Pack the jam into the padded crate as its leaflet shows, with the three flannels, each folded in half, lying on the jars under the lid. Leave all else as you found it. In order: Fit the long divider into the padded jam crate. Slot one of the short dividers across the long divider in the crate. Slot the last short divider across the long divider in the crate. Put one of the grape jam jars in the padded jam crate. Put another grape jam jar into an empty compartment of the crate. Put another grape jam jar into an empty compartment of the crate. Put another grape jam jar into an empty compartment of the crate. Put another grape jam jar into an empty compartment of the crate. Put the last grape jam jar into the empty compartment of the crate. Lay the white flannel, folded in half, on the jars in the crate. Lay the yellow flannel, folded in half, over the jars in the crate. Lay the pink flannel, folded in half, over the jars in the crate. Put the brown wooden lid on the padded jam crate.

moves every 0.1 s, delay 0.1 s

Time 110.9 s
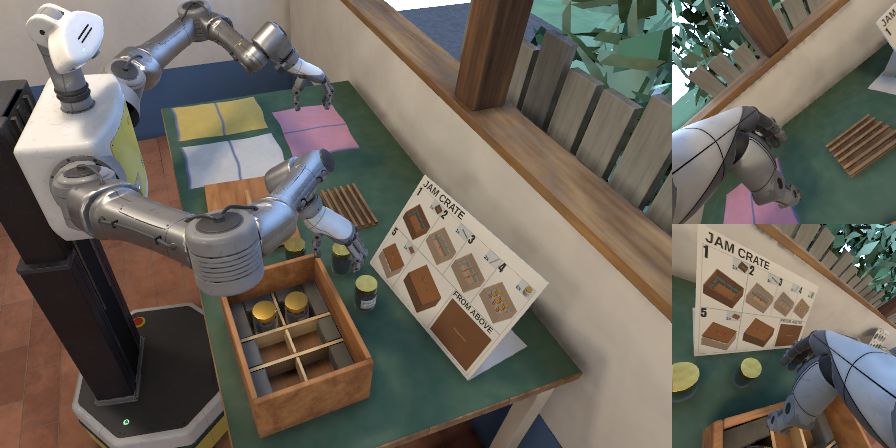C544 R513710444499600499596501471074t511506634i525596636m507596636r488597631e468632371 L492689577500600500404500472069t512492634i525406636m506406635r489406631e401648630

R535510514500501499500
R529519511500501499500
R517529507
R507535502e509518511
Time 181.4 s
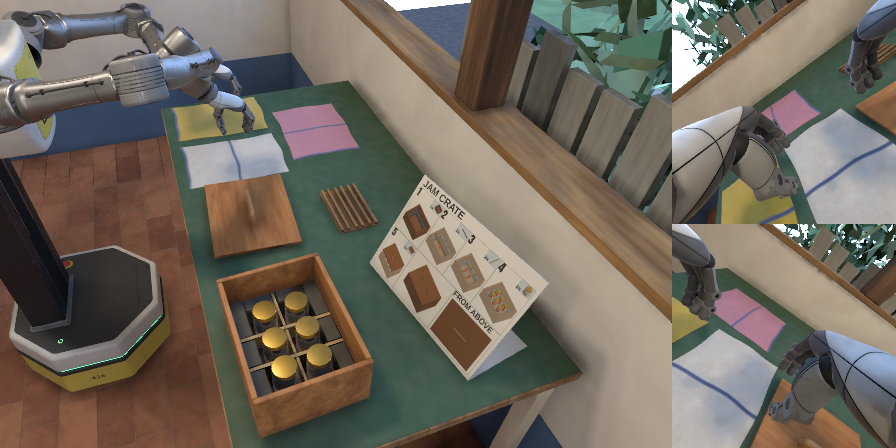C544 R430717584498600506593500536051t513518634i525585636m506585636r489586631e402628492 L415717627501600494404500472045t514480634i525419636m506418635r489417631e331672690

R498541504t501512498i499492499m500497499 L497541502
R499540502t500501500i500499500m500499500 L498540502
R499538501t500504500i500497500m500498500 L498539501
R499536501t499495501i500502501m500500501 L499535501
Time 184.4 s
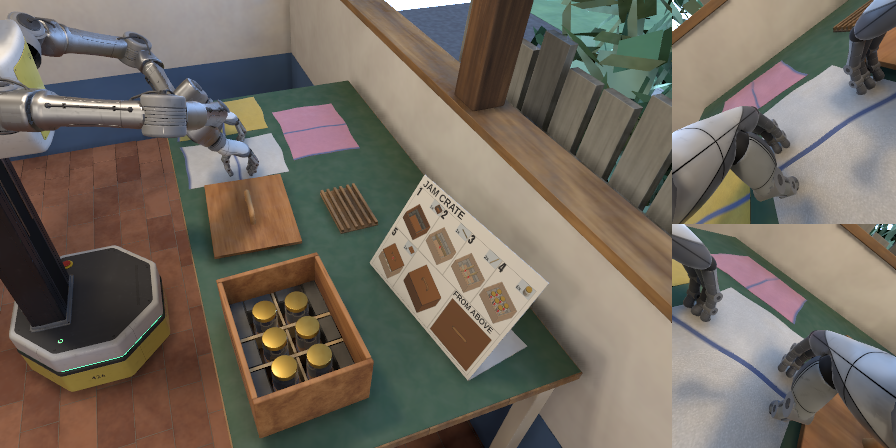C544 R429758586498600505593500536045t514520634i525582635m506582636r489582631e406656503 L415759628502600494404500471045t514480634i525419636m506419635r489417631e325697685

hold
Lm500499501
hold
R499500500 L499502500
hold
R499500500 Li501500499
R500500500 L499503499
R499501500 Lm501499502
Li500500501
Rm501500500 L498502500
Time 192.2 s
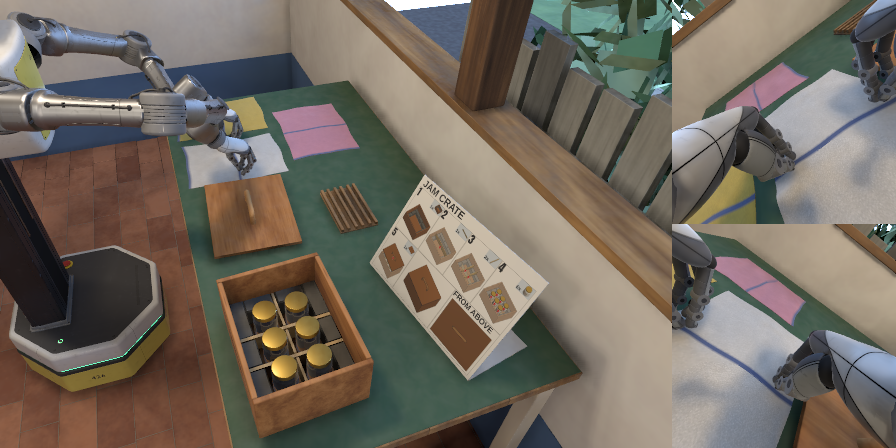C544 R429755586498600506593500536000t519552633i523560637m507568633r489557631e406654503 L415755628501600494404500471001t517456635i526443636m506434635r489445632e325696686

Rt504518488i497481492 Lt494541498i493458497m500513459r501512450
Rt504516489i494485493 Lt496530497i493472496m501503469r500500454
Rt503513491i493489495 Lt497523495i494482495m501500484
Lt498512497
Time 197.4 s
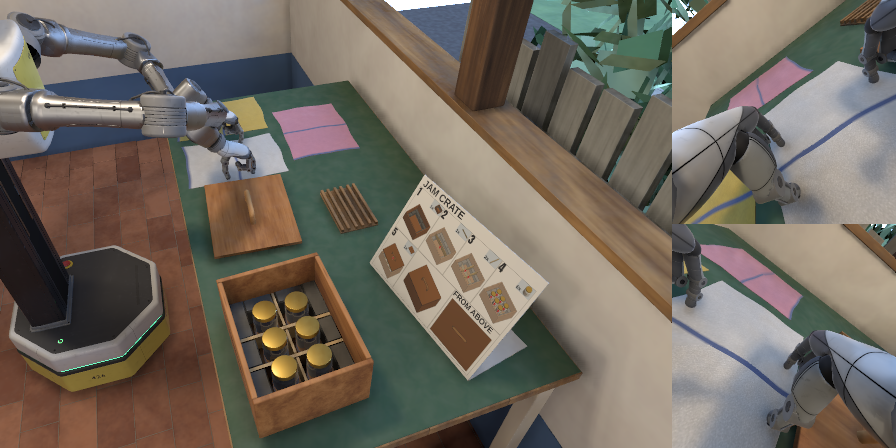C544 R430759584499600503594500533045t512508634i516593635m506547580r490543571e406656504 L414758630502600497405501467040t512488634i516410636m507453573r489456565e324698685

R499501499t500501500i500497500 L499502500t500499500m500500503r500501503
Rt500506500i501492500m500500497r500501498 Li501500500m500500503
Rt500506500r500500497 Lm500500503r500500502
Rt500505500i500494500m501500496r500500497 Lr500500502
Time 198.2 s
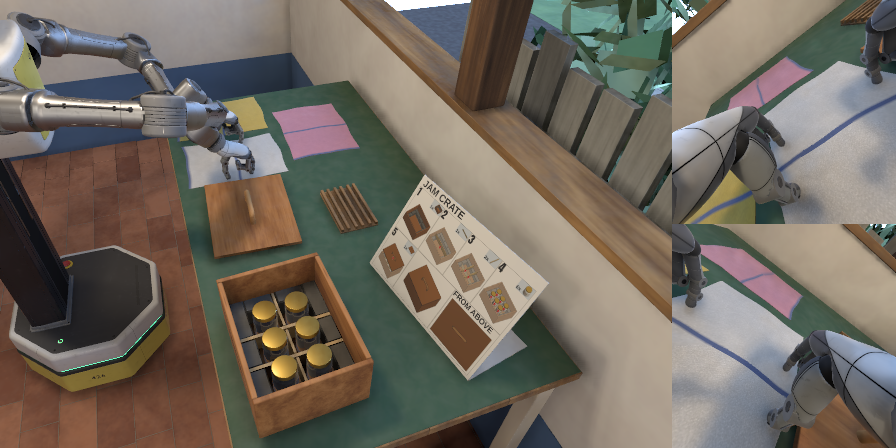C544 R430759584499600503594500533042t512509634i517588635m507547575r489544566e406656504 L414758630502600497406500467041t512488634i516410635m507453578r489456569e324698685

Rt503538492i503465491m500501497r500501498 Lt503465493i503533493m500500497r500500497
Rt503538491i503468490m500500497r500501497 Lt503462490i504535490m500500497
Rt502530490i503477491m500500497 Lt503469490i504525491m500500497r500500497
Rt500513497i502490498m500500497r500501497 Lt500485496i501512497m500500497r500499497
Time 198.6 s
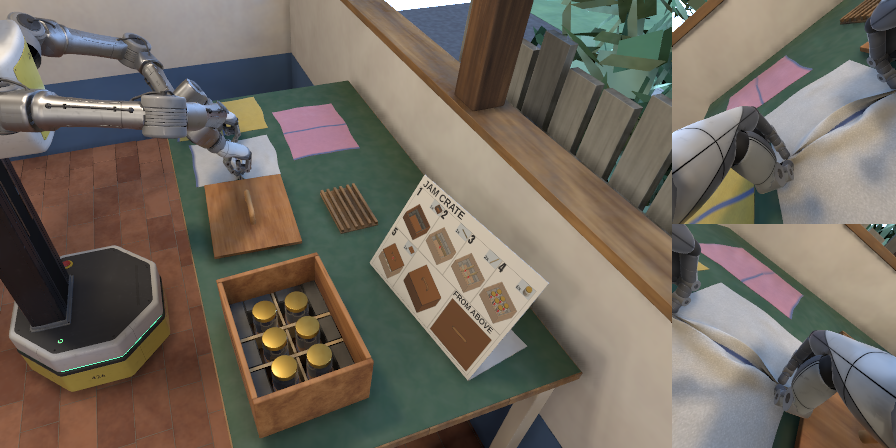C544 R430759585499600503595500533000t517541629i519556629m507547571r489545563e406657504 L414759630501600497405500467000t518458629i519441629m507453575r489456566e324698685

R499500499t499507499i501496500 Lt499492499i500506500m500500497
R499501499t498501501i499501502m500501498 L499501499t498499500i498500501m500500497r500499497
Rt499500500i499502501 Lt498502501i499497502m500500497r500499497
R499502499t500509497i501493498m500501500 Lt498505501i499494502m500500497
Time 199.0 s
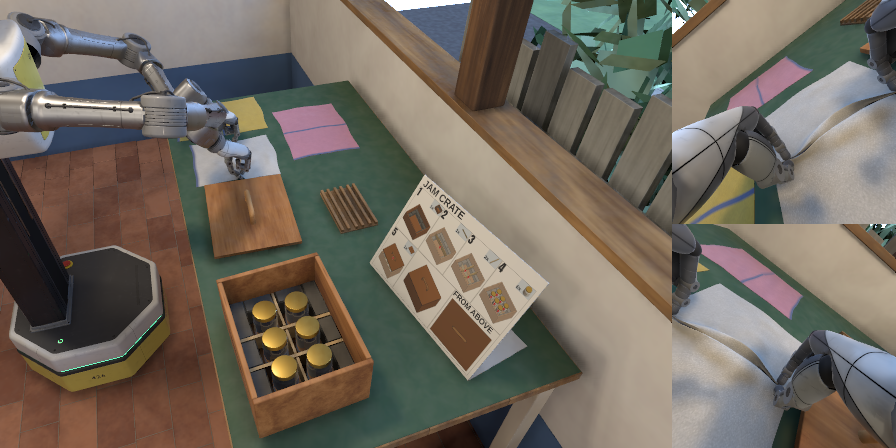C544 R430759585499600503594500533000t517540631i519557631m507548568r489546561e406657504 L414759630502600497405500467000t517458631i519441631m507453571r489455563e324698685

R499503499t500515494i502488494 L499502500t498507502i499492502m500499498r500499498
Rt499507497i500494497 L499502500t498508502i499492502r500499500
Rt499503499i500498499m500500499 Lt498507502i498492502m500500502r500500502
R500502499t499499501i500502502 Lt498507502m500501504r500501504
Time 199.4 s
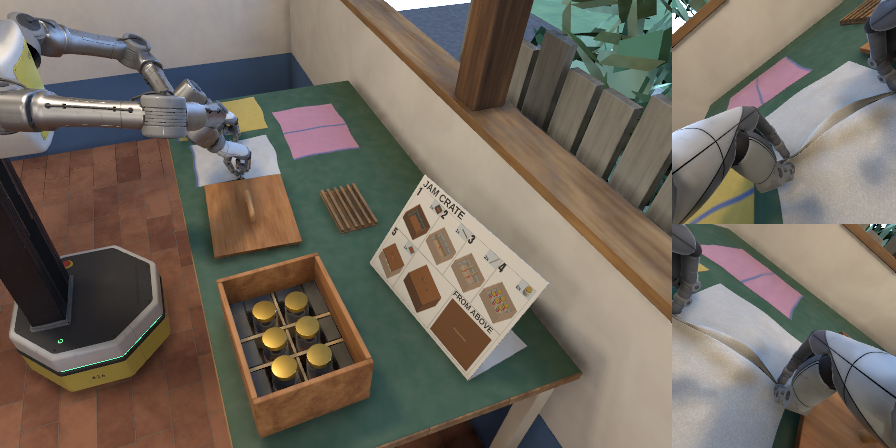C544 R430759585499600503594500533000t517542631i518557631m507549568r489546561e406657504 L414759630502600497405501467000t517461632i518437633m507452569r489454561e324699685

Rt498496502i499504503 Lm500501505r500502504
Rt498495502i499505503 Li499494502m500500504r500501504
R499502499m500500502r500500501 L499503500m500500504r500501503
Rt498494502i499504501m500499504r500499502 Lr500501503
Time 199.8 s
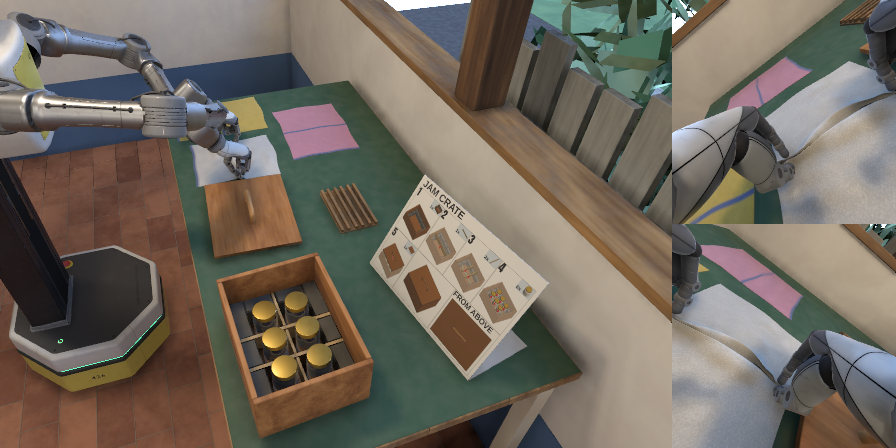C544 R430759585499600503594500533000t517541632i518559633m507549567r489546561e406657504 L414759630502600497405501467002t517462632i517435633m507453574r489456566e324699685

Rm500499505r500499504 Lt499506502m499500503
Ri499504502m500499505r500498504 Lr500500502
Ri499504502m500500504r500499504 Lm500500502
Rt499501500i500497499m500500503 Lt499499500i500502500
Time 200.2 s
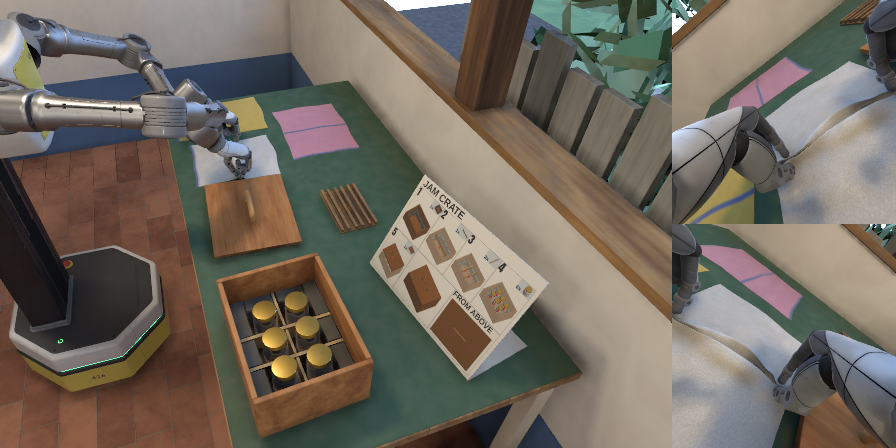C544 R430759585499600503595500533000t517540632i518560634m507547573r490544565e406657504 L414759630502600497405501467002t517462632i517435633m507453577r489456569e324699685

Rt501515495i503485494m500500501r500500501 L499502500t501487496i502514496m500500498r500500498
R499502499t502527488i505474486m500500498r500501498 Lt502475489i504525489m500500497r500500497
Rt503529487i505474486m500500497r500500497 Lt503472487i505527487m500500497
Rt503528487i505474486m500500497r500500497 Lt502475488m500500497r500500497
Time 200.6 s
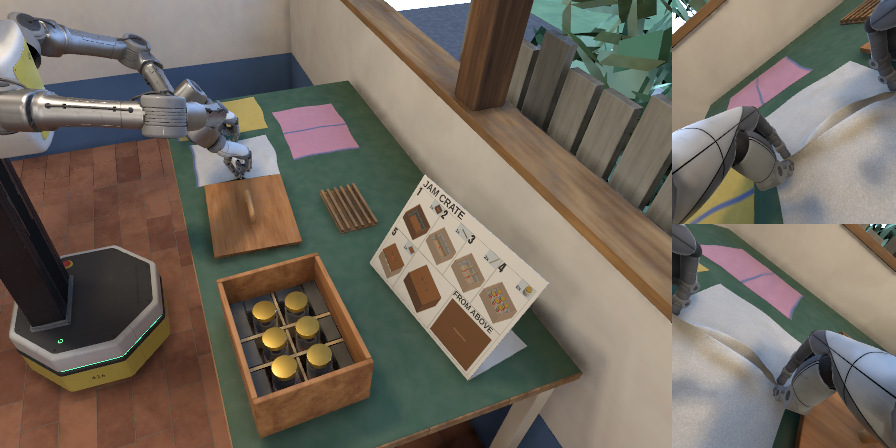C544 R430759585499600503595500533000t517541632i519557633m507547574r489545565e406657504 L414759630502600497406500467000t518457631i520441632m507453575r489456567e324699685

R499501499t503528487m500500497r500501497 Lt502475489i503525488m500500497r500499497
Rt503529486i505473485m500500497r500501497 Lt503475488i504525487m500500497
Rt503529486i506472485m500500497 L499502501t503473488i505526487m500500497r500499497
Rt503529486m500501498r499501498 Lt503472487i505526486m500500497r500499497
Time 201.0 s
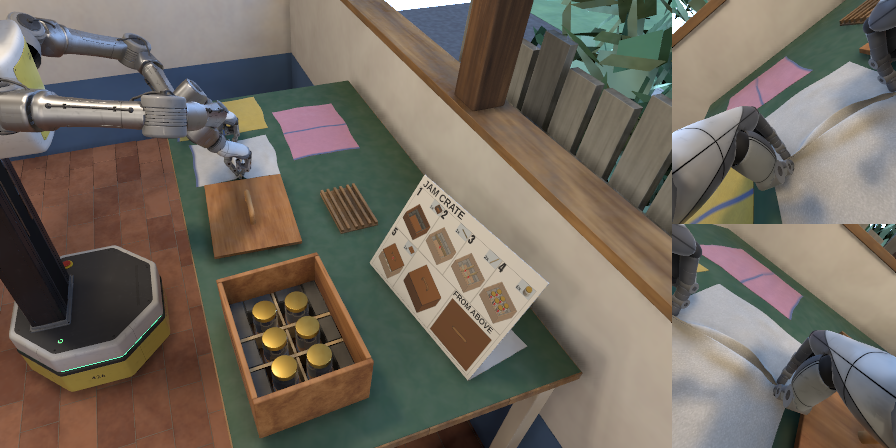C544 R430759585499600503595500533000t517542632i518557633m507547570r489546562e406657504 L414759630502600497405501467000t518457631i518441633m507453572r489455564e324699685

R499502499t503530486m500501498 Lt503472487
Rt504531486i506472484 L499501501t503472487i505527486m500499498r500499498
Rt504531486i506471484 Lt503472487
Rt503531485 Lt503472487m500499499
Rt504531485 L499502500t503472486i505529485m500499499
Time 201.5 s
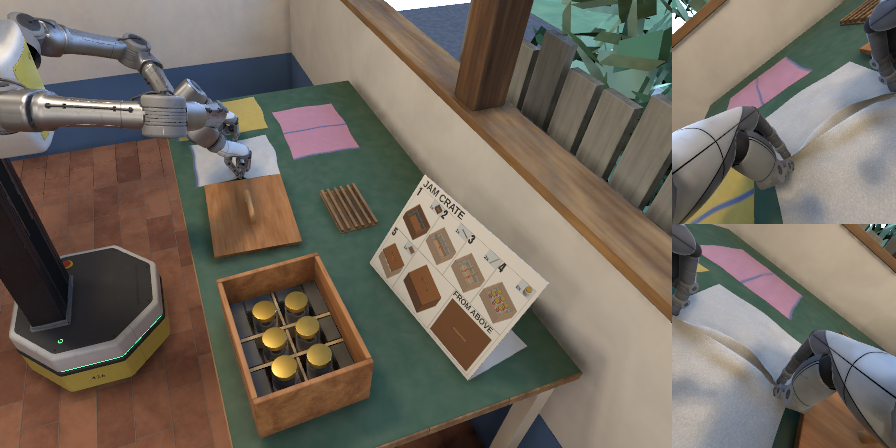C544 R430759585499600503595500533000t517541633i518556634m507548568r488547560e406657504 L414759630502600497405500467000t518456632i519440633m507452569r489454560e324698685

Rt504532485i506470483 Lt503472486
Rt504532485 Lt503471486
Rt504532485 Lt503471486
R499501499t504533484 L499500501t503471486
R499497499t504533484 L499497501t503470486
R498494499t504533484i506469482 L499493501t503470485
R498491499t504532484 L499490500t503470485i505529484
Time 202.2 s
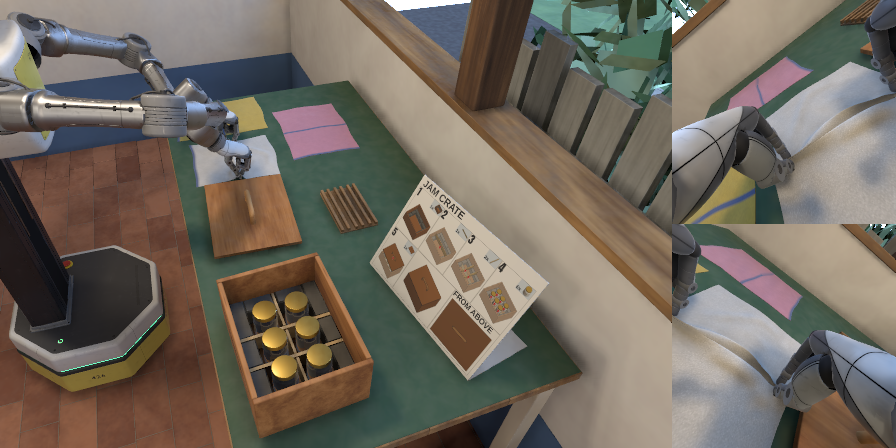C544 R430758585499600503595500533000t517542633i518556634m507548568r488547560e406656504 L414758631501600497405500467000t517457632i518441634m507451568r489454560e324698685

R499490499t504533484 L498489499t504470485i506530484
R499490499t504533484 L498490499t503470485
R499490499t504533484 L499490500t503470485
R499490499t504533484 L500490500500500501500t504469485
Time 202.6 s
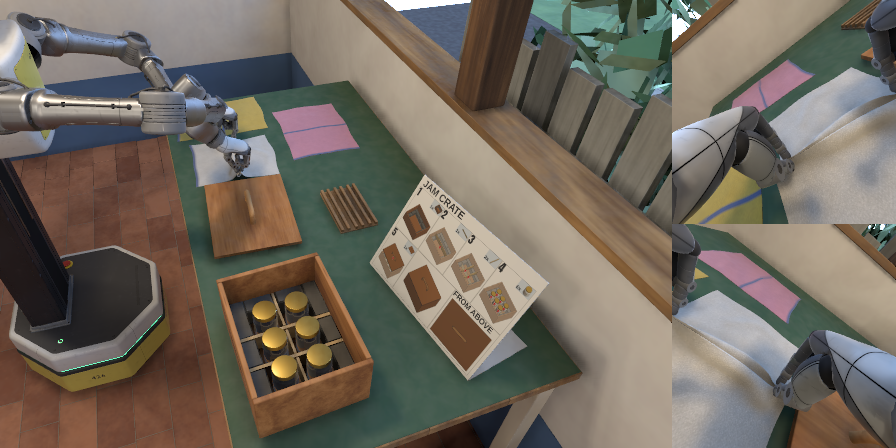C544 R430754584499600503594500533000t517542633i518556634m507548568r488547560e406654503 L414754631501600497405500467000t517457633i518441634m507451568r489454560e325696686

R499490499t504533484 L500490499t504469485
R499490499t504533484 L499490499t504469485
R499490499t504533484i506468482 L499490500501500500500t504469484
R499491500t504533484 L499490500t504468484i506530483
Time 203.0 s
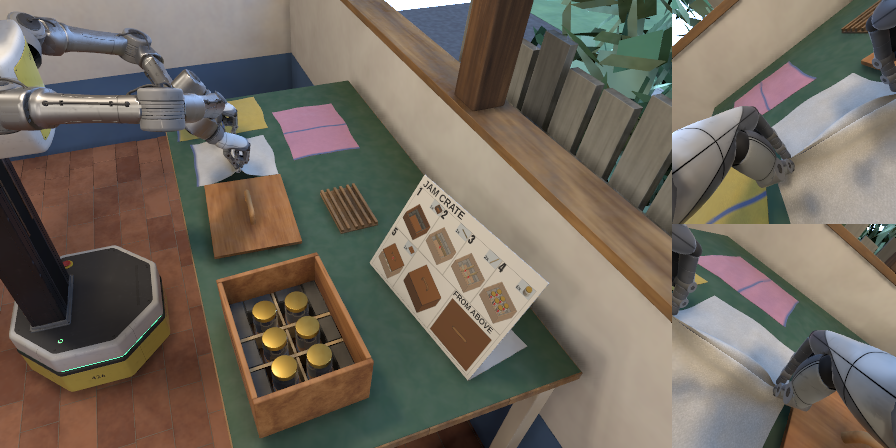C544 R430750584499600503594500533000t517542633i518556634m507548568r488547560e406651502 L414750630501600497405500467000t517457633i518441634m507451568r489454560e325694687

R499491500t504533483 L499490500t504468484
R499490499t504534483i506468481 L499490500t504469484
R499490499t504534483 L499491500t504469484
R499492500t504534483 L499493499t504469484
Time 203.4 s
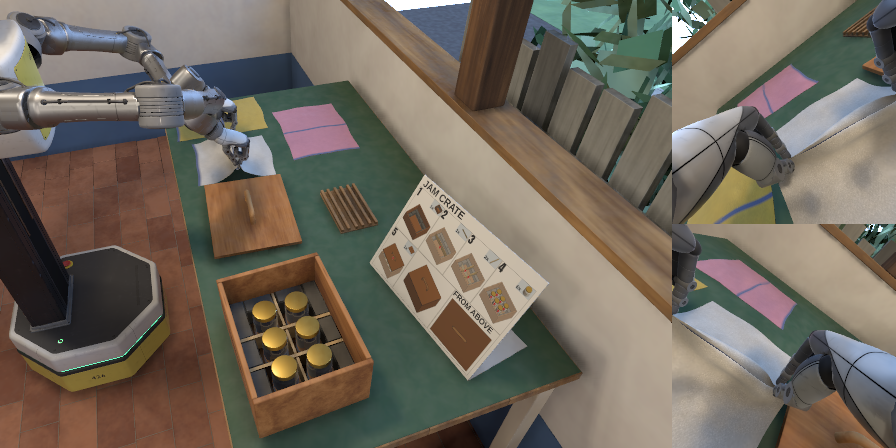C544 R430747584499600503595500533000t517542634i518555635m507548568r488547560e406648501 L414746631501600498405500467000t517457633i518441634m507451568r489454560e326692687

R499496500t504534483 L500495499t504469484e503495500
Rt504534483 Lt504469484
R499499499t504534483 Lt504469484
Rt504534483 Lt504469484
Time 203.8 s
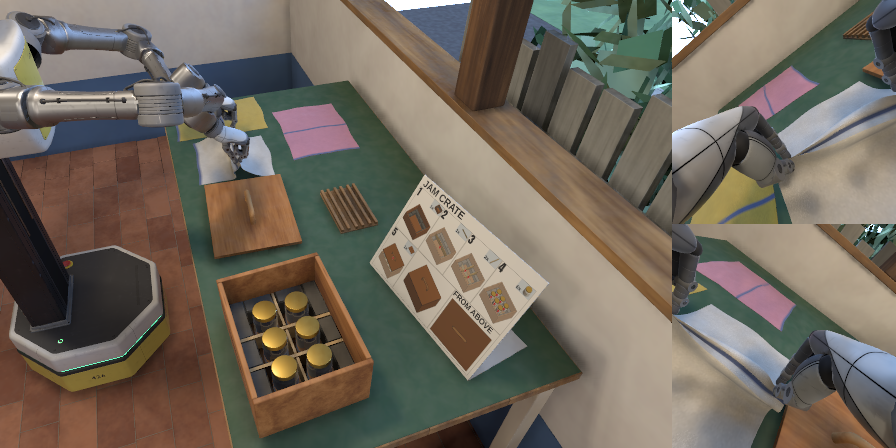C544 R430745584499600503595500533000t517542634i519555635m507548568r488547560e406647501 L414745631501600498405500467000t517457633i518441634m507451568r489454560e326691688

Rt504534483 Lt504469484
Rt504534483 Lt504469484
Rt504534483 Lt504469484
Rt504534483 Lt504469484
Rt504534483 Lt504469484
Rt504534483 Lt504469484
Rt504534483 Lt504469484
Rt504534483 Lt504469484
Rt504534483 Lt504469484
Rt504534483 Lt504469484
Rt504534483 Lt504469484
Rt504534483 Lt504469484
Rt504534483 Lt504469484
Rt504534483 Lt504469484
Rt504534483 Lt504469484
Rt504534483 Lt504469484
Rt504534483 Lt504469484
Rt504534483 Lt504469484
Rt504534483 Lt504469484
Rt504534483 Lt504469484
Rt504534483 Lt504469484
Rt504534483 Lt504469484
Rt504534483 Lt504469484
Rt504531485i506471484m500500501r500500501 Lt504469484
Rt501513494i502489494m500501503r501498504 Lt504469484
Rt498490500i499513500m500497507r501497507 Lt504469484
Rt497480501i498522501m499498510r500499506 Lt504469484
Rt496477501i497526501r500499506 Lt504469484
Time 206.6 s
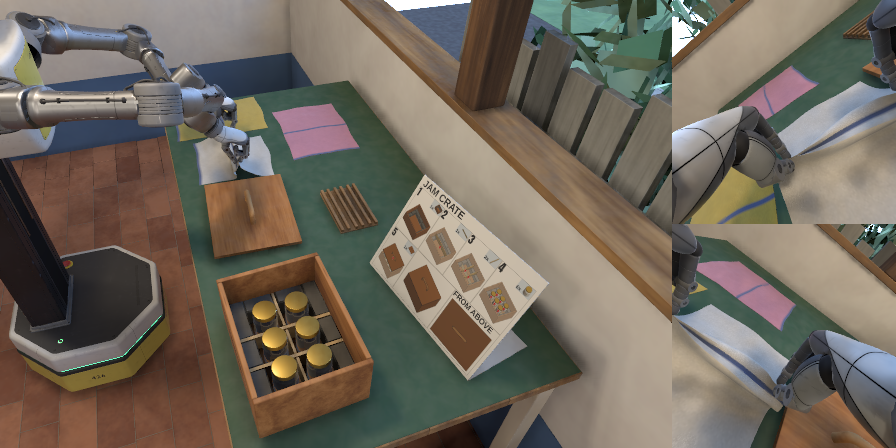C544 R430745584499600503595500533000t517539633i518560634m507547573r489544565e406647501 L414745631501600498405500467000t517457633i518441634m507451568r489454560e326691688

Rt498486501i499515501m500501505r500499505 Lt504469484
Rt499496500r500499504 Lt504469484
Ri500499500 Lt504469484
Rt500501500m500500501 Lt504469484
Lt504469484
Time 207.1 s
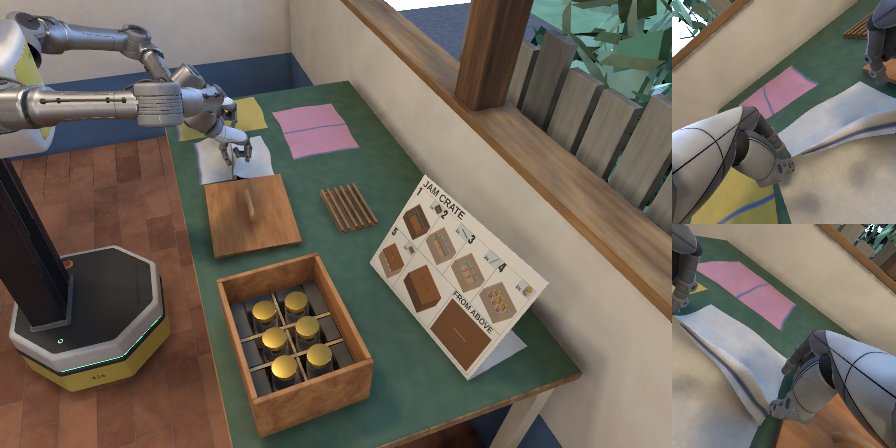C544 R430745584499600503595500533026t514521634i516580635m507547580r489543572e406647501 L414745631501600498405500467000t517457633i518441634m507451568r489454560e326691688

Lt504469484
Lt504469484
Lt504469484
Lt504469484
Lt504469484
Lt504469484
Lt504469484
Lt503472487i505527486m500500501r500500501
Lt500489495i502511495m500501505r500501504
Lt497511500i499489500m500503507r500501507
Lt496521501i498480501m500501510r500502510
Lt496524502i497477502r500502507
Lt498515501i499486501m499499505r500501504
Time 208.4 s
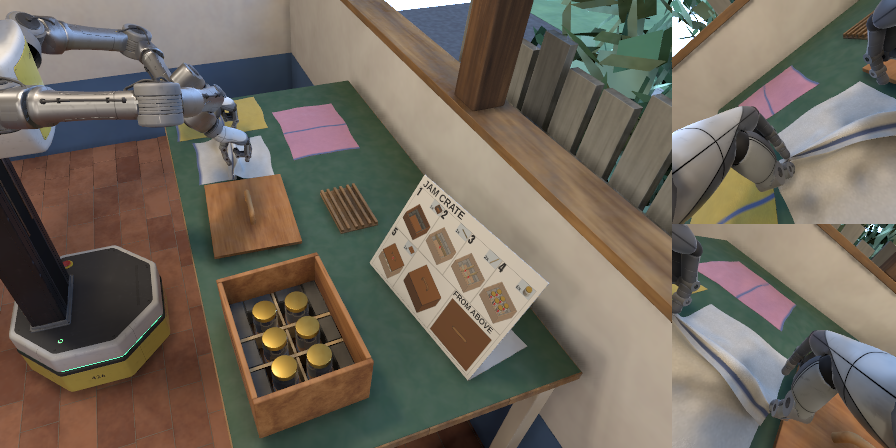C544 R430745584499600503595500533026t514521634i516580635m507547580r489543572e406647501 L414745631501600498405500467006t516465633i518432634m507454575r489455567e326691688

Lt499504500i499497500
Li500501500
hold
hold
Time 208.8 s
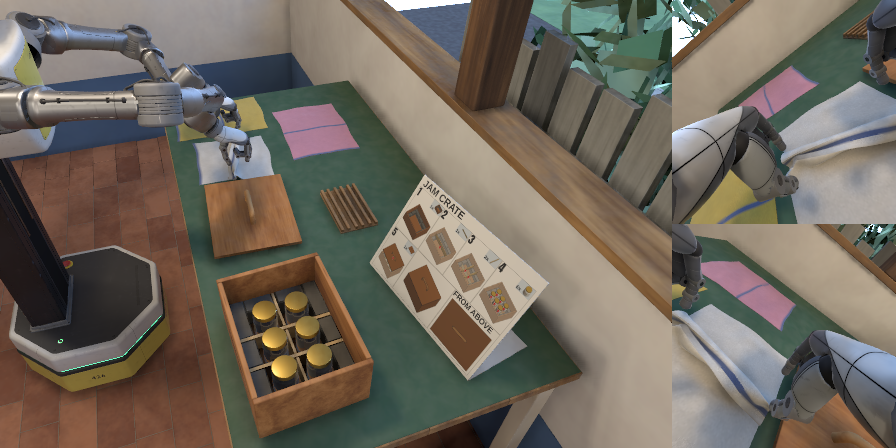C544 R430745584499600503595500533026t514521634i516580635m507547580r489543572e406647501 L414745631501600498405500467027t514479634i516419635m506453580r489456571e326691688

hold
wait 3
R505500502 L505499501
R512500504500501500500 L513500502500501500500
R518501506500502500500 L521501502
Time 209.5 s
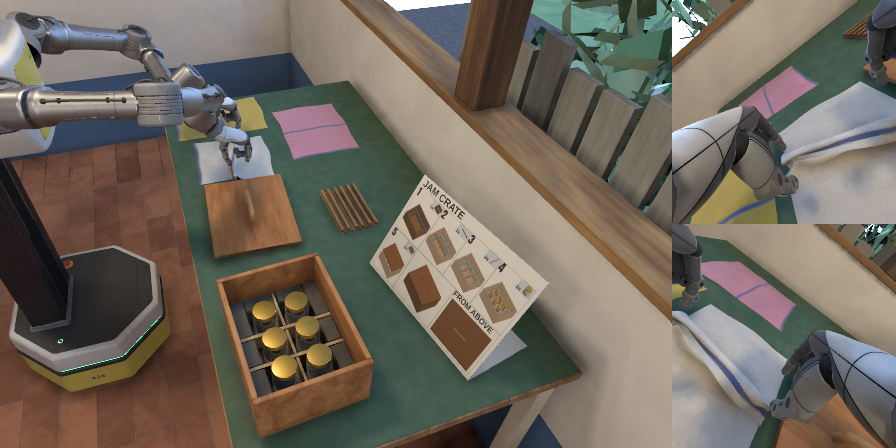C544 R431745585499600503595500533026t514521634i516580635m507547580r489543572e406647501 L415745631501600498405500467026t514479634i516419635m506453580r489456571e327691687

R522501507500502500500 L525501503500501500500
R524502508501502500500 L527500503500502499500
R523503508501502500500 L527501503
R521507507 L525506503500502499500e514499488
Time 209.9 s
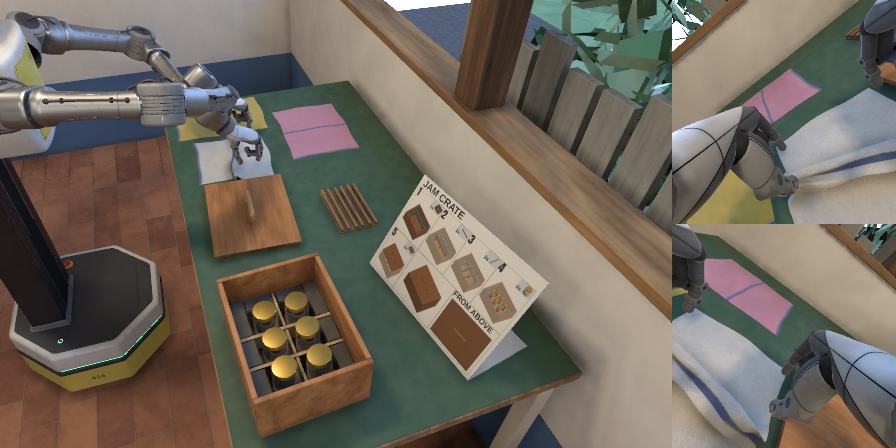C544 R440746588499600503595501530026t514521634i516580635m507547580r489543572e406649505 L425746632500600497405499470026t514479634i516419635m506453580r489456571e332690683

R517512506500501499500 L521511503e512502488
R510517503 L513516502e508507489
R503518501 L506519501
R500515500 L501518500
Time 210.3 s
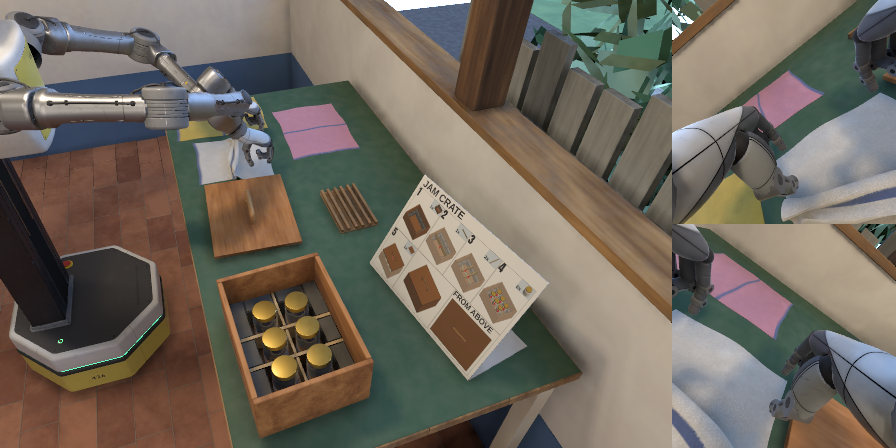C544 R447752590499600503596501529026t514521634i516580635m507547580r489543572e406654509 L434751633500600497404499471026t514479634i516419635m506453580r489456571e336691679

R499512500 L499514499
R499509499 L499509499
R499505500 L499505500
R499501500 L499502500
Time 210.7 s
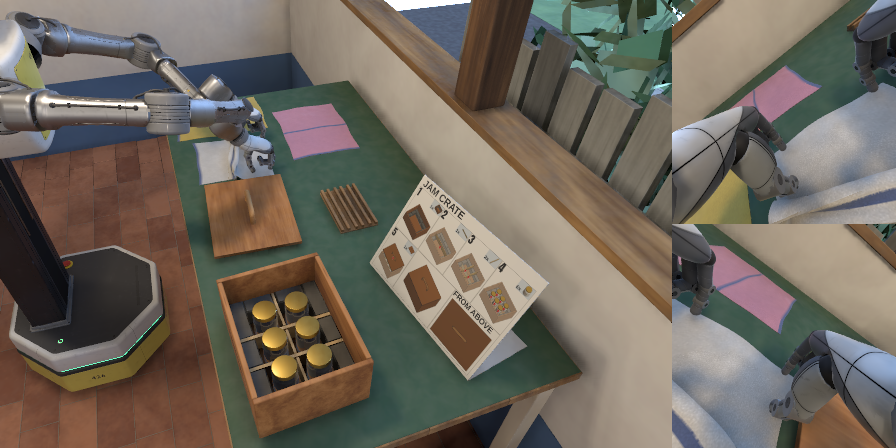C544 R448757590499600503596500529026t514521634i516580635m507547580r489543572e406659510 L435757633500600497404500471026t514479634i516419635m506453580r489456571e336694677

hold
R499499499
hold
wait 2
R499500499 L499500499
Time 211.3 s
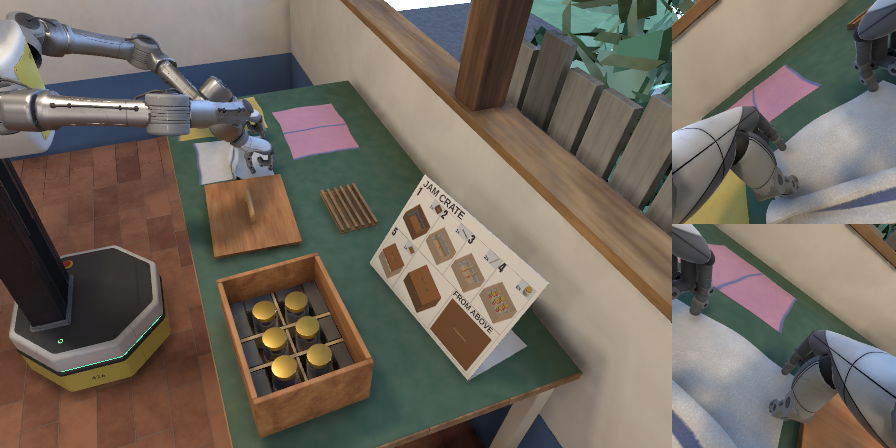C544 R448758590499600503596500529026t514521634i516580635m507547580r489543572e406659510 L435758633501600497404500471026t514479634i516419635m506453580r489456571e336695677

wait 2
R499500500 L499500500
hold
Li500501500
hold
Rt500501500 L499500499
hold
R499500500 L500500500i500502500
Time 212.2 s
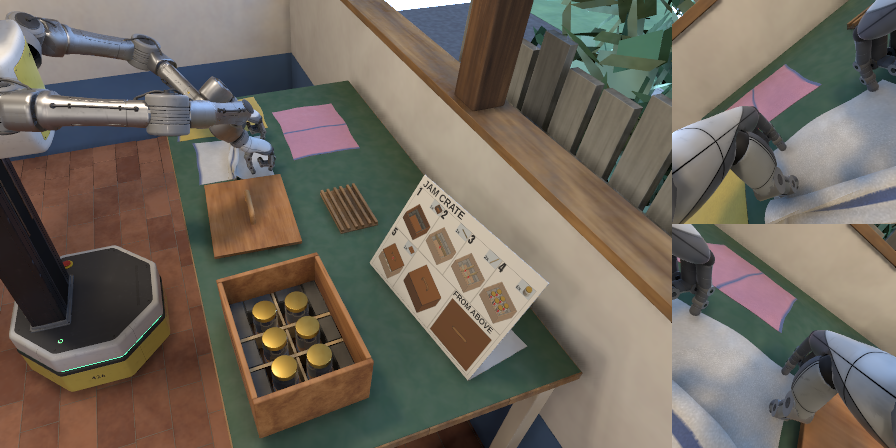C544 R448758590499600503596500529026t514521634i516580635m507547580r489543572e406659511 L435758633501600497404500471026t514479634i516419635m506453580r489456571e336695677

R504501501 L504500501
R509500503 L509500503
R513501504 L513500504
R514501504t501503499 L514501504
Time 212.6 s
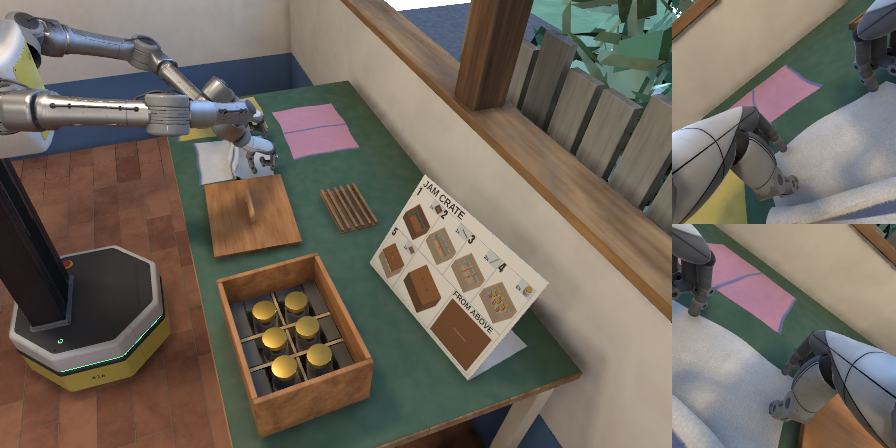C544 R450758591499600503596500528027t514520634i516579635m507547580r489543572e406660511 L438758634501600497404500471024t514479634i517423635m506453580r489456571e337695676

R513500503t501505499 L513500504i499497500
R513500503t501505499 L513500504i499494501
R513500504t501504500 L513500504i499493501
R513501503i500503501 L512500504i499492501
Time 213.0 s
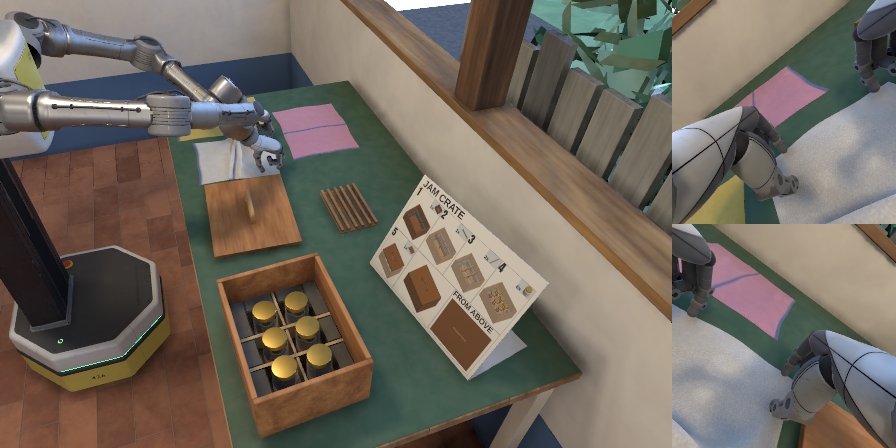C544 R456759593499600503596500529024t514522634i516577635m507547580r489543572e405662514 L443759635500600497404500471023t514479634i517425635m506453580r489456571e340694673

R513501503t500502500 L512500504i499492501
R513501503i499504501 L513500504i499492501
R513501504i499505501 L514501504i499493501
R513501504i499506501 L513501504i499493501
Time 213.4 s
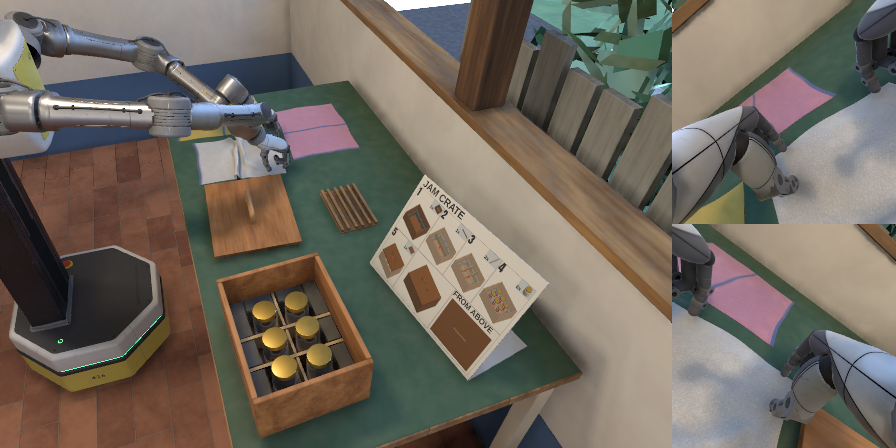C544 R461758594499600503596500529023t514522634i517576635m507547580r489543572e405664516 L449758637501600497404500471025t514479634i516422635m506453580r489456571e343694669

R513501504i499507501 L512501504
R513501503t500501500 L512501504i499492501
R511501502t500499500i499508500 L511501503
R508501502 L509501503
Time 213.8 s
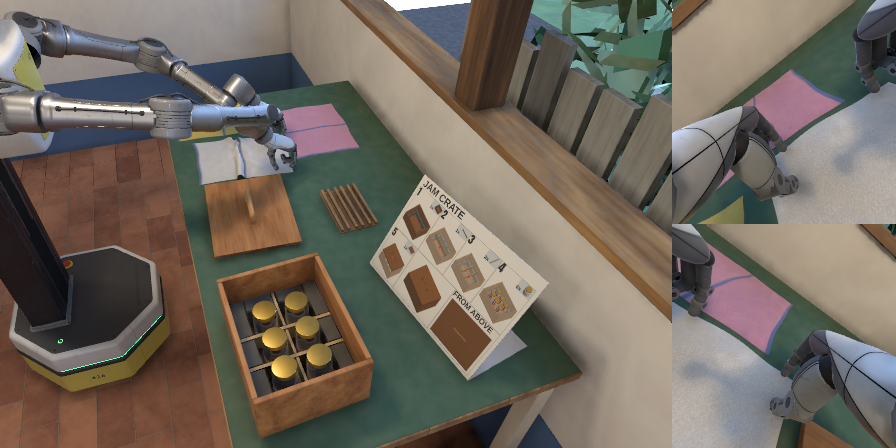C544 R467758596499600503596500529022t514524634i516577636m507547580r489543572e404667520 L454758639501600497404500471025t514479634i516421636m506453580r489456571e346693665

R505501501i499509500
Rt499498500
Ri499509501 L499501500i499493500
hold
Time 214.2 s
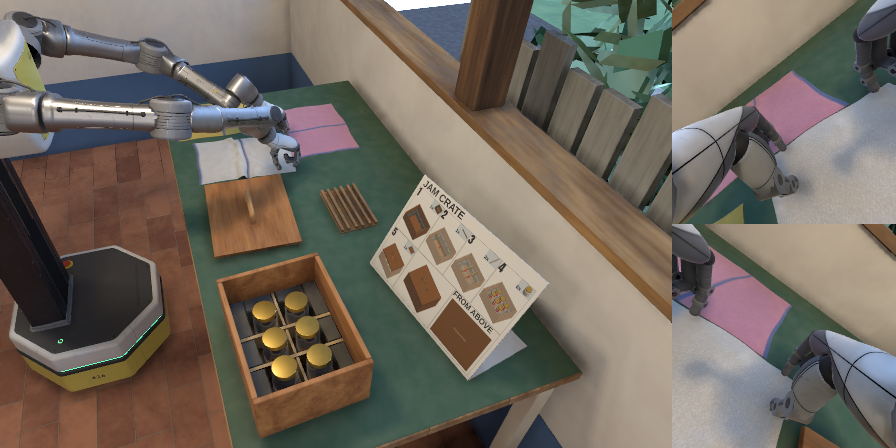C544 R469759597499600503596500529023t514523634i516578635m507547580r489543572e404669521 L456758639501600497404500471026t514479634i516420636m506453580r489456571e348692663

Ri499509501
Rt499497501
R499500499t500499501i500505501 L499500500t500499500i500498500
R499495499t500503500i500497500m500500499r500500499 L499495500t500498500i500502500
R499488499t501507499i501492499m500500497r500500497 L498488500t500492499i501509499m500500499r500500499
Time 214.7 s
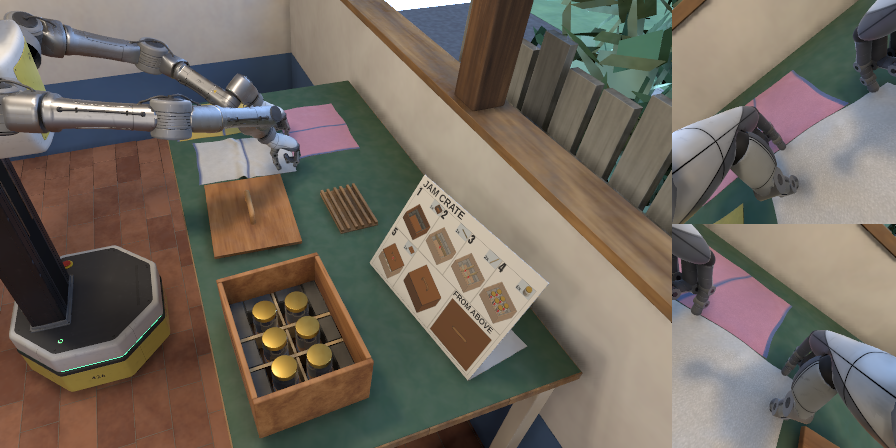C544 R469758597499600503596500529024t514523634i516579635m507547580r489543572e404669521 L456758639501600497404500471027t514478634i516418636m506453580r489456571e348692663

R494480498500501500500t500506499i500492499m500500496 L494480498t500499500i500504500m501500500r500500501
R487476497t500498500i500502500m500500501r500500501 L488476497t500495499i500505499r500501500
R479482495 L481482496499501500500t499503500i499498500m500500501r500500501
R483491495 L484493497i500499500
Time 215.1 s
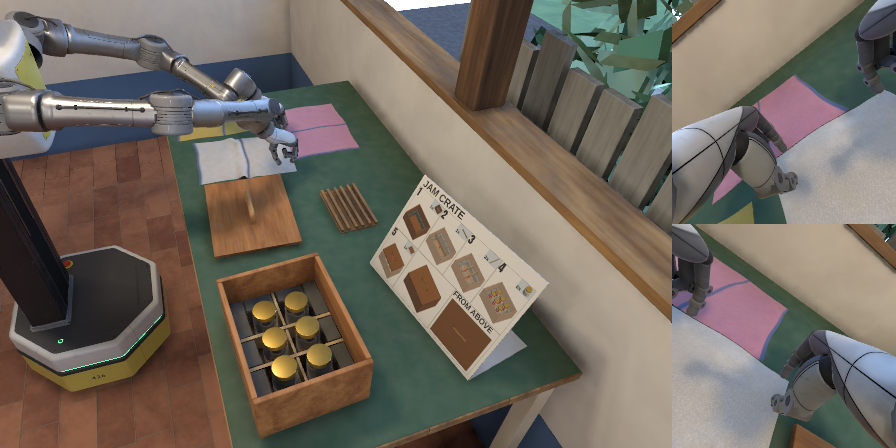C544 R467752596499600503596500528016t515528634i517574635m507547577r489543569e405662518 L454752639501600497404500471020t515474634i516423635m507453580r489457571e347690667

L492500499t499504501
Rt500499500
L500500499500500500500
R498499500 L499498499
